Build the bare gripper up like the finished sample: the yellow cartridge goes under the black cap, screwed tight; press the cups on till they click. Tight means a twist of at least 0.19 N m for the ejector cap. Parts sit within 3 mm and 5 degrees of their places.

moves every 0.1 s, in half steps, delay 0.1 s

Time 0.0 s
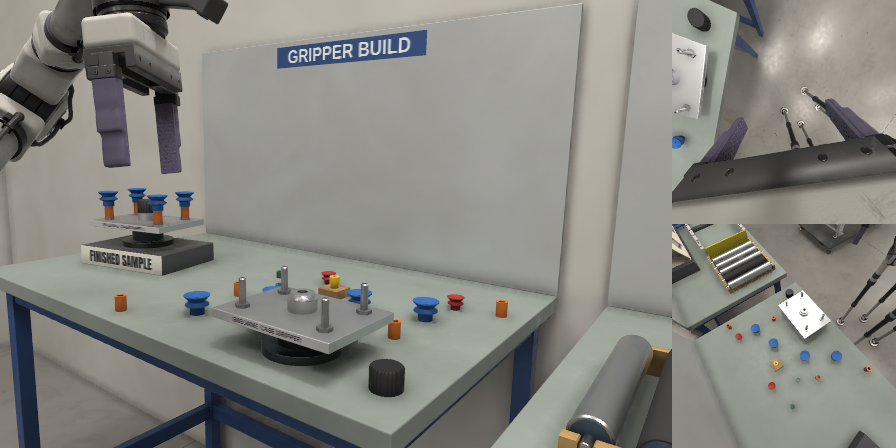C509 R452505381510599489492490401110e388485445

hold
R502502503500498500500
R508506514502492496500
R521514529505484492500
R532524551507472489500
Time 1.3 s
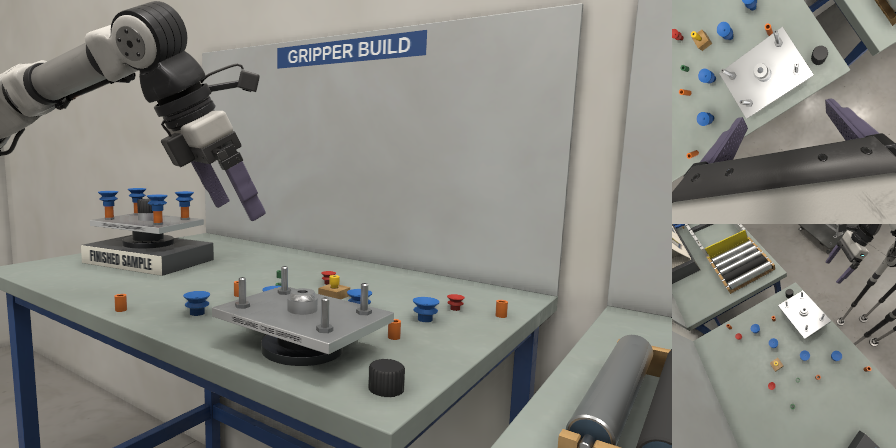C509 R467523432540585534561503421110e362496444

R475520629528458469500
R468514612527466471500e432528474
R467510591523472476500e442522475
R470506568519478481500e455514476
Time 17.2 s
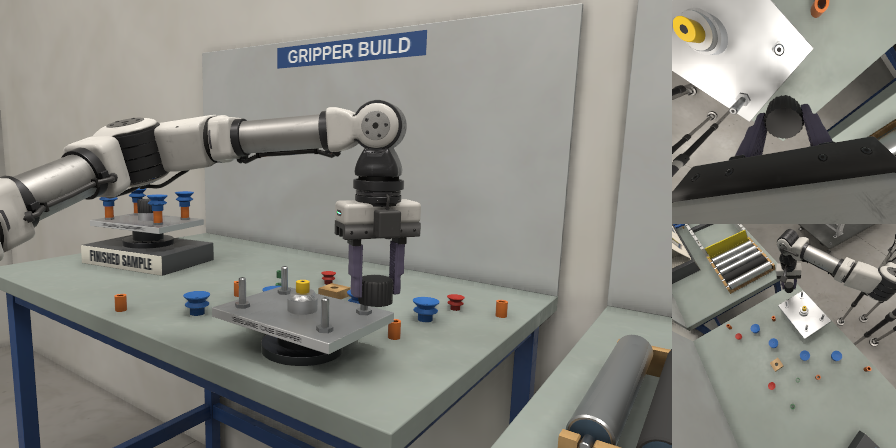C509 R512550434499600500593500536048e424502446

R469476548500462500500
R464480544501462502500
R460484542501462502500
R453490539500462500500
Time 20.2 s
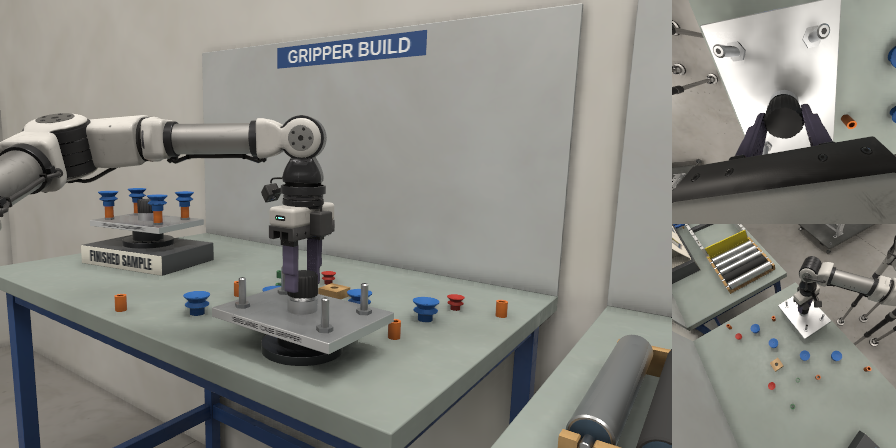C509 R486556454499600500555500584048e397501451

R500502500500564500500
R500502500501594502500
R500502500501610502500
R500502500500618500500
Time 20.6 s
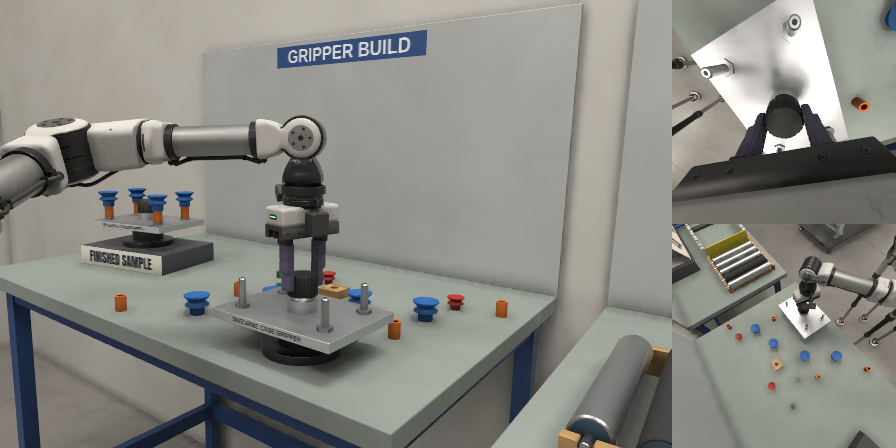C509 R486556454499600500587500550048e397504452

R498502501501620502500
R498502501501618502500
R498502501501618502500e506526506
R500502500501618502500
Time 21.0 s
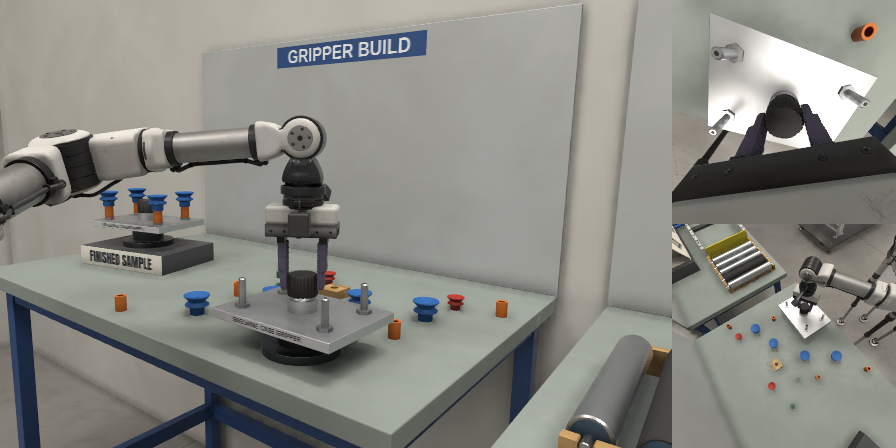C509 R486556454500600500595501470048e397509453

R500502500501620502500
R498502501501620502500
R498502501501620502500
R498502501501620502500e499490498
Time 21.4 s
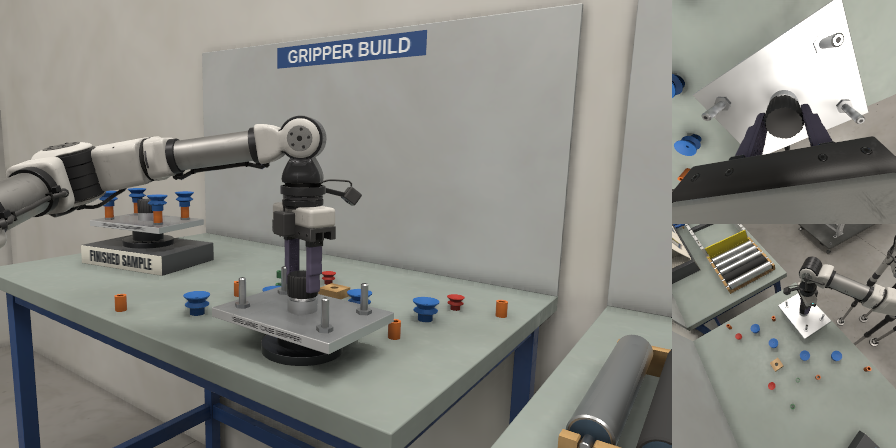C509 R486556454500600500542500409048e398513454

R500502500501618502500
R498502501501618502500
R498502501501620502500
R498502501501620502500e503504501
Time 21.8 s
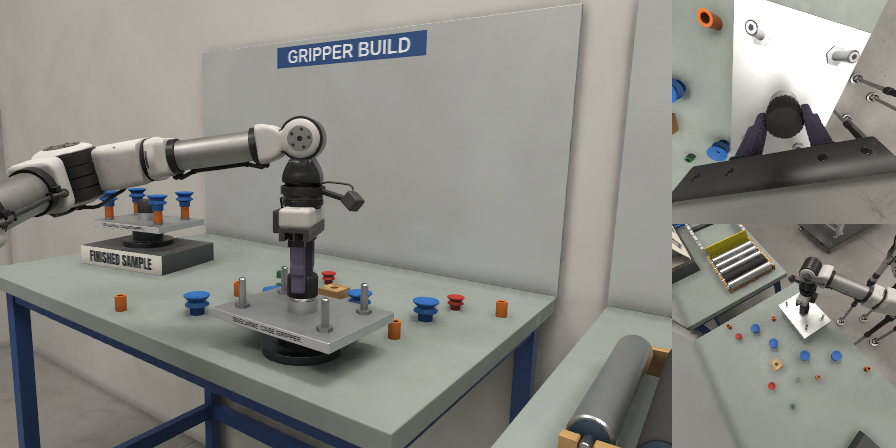C509 R486556454500600500461500408048e398513454

R500502500501618502500e498484497
R500502500501618502500
R498502501501620502500
R498502501503620501500
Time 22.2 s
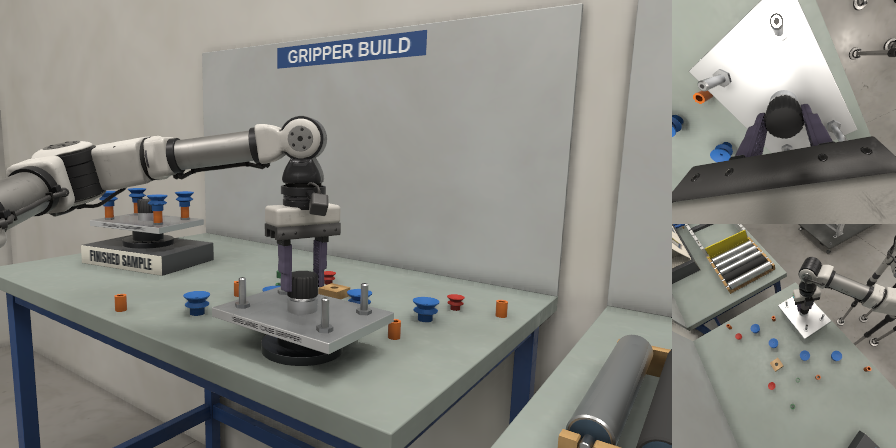C509 R486556454499600500406499466048e398512454

R500502500503620501500e497494499
R500502500501618502500e498482497
R500502500500618500500
R498502501500612500500
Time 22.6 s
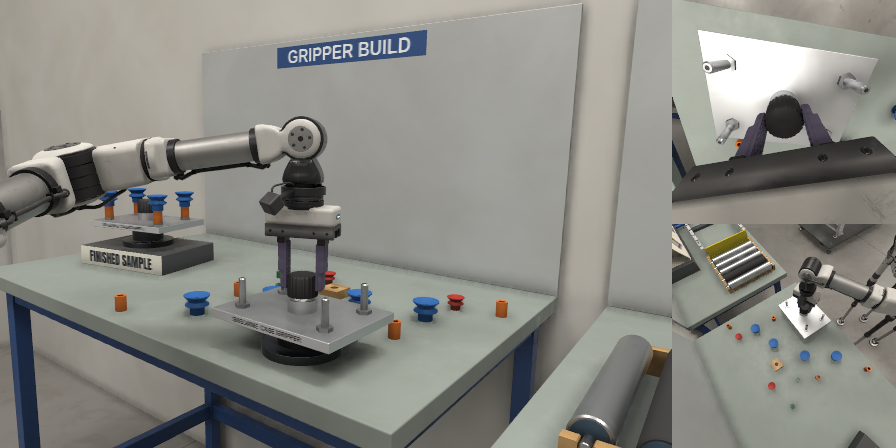C509 R486556454499600500412499547048e398511454

R498502501500600500500
R500502500500562500500
R500502500500526500500
hold
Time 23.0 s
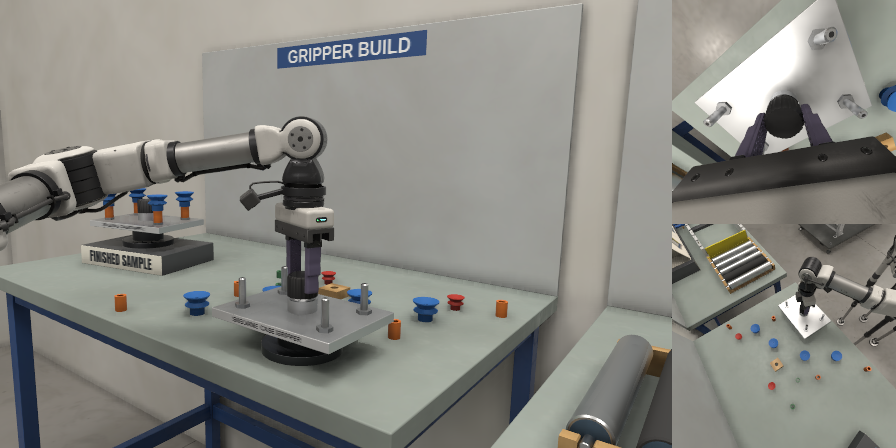C509 R486556454499600500451499587048e398513454

hold
R498502501500500500514
hold
hold
hold
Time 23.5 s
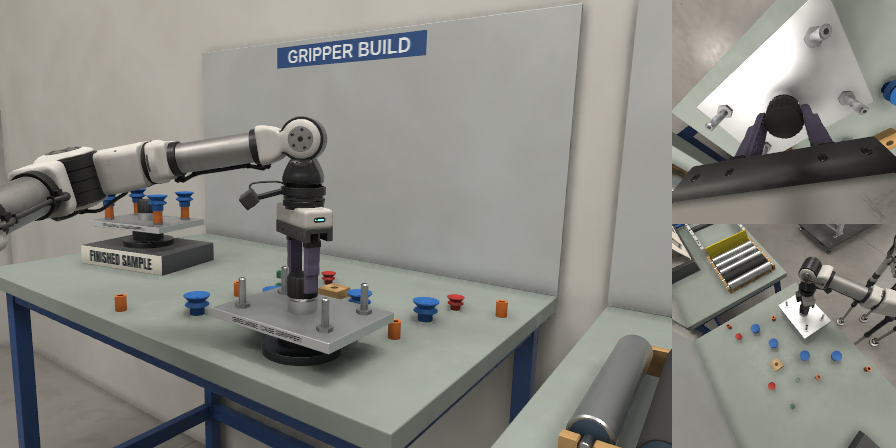C509 R486556454499600500452499588058e398513454

hold
hold
R502498499500494500500
R502500499500470500500
R500500500500440500500
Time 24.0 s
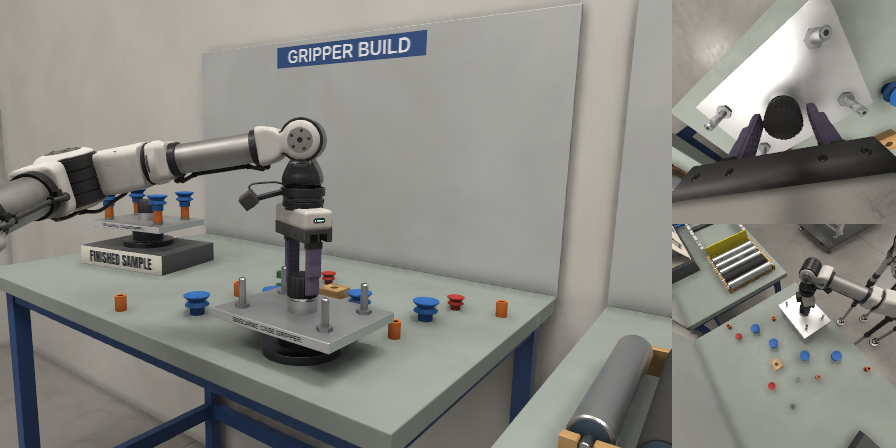C509 R486556454499600500449499586062e398513454

R500500500502410499500
R500500500502392499500
R500500500500384500500
R500500500500382500500
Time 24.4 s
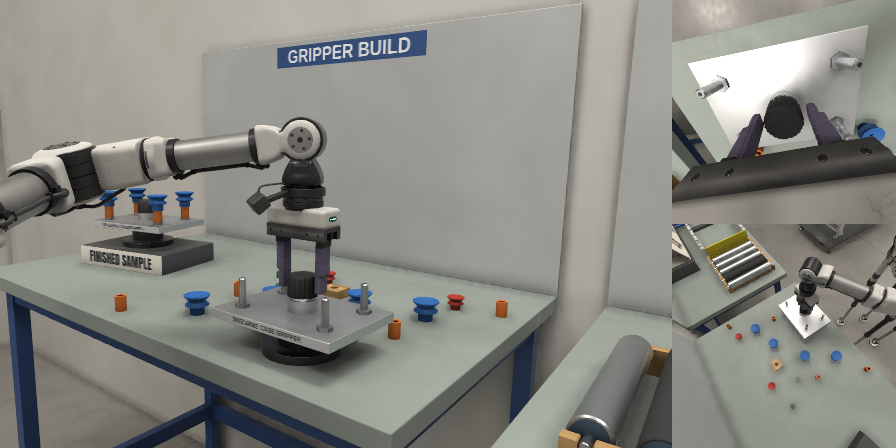C509 R486556454499600501408499539062e397510454

R500500500500382500500
R500500500500382500500
R500498500501382497500
R500500500502382499500
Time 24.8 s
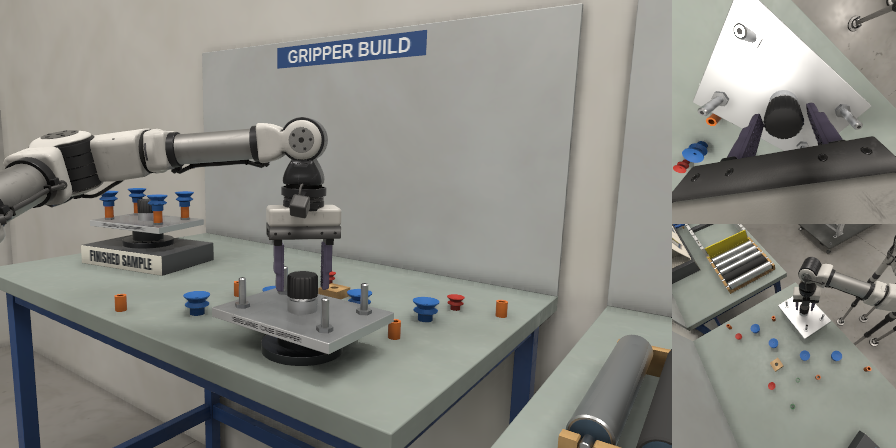C509 R486556454499600500409499459062e397506453

R500500500502382499500
R502500499499382498500
R500500500499382498500
R500500500500382500500
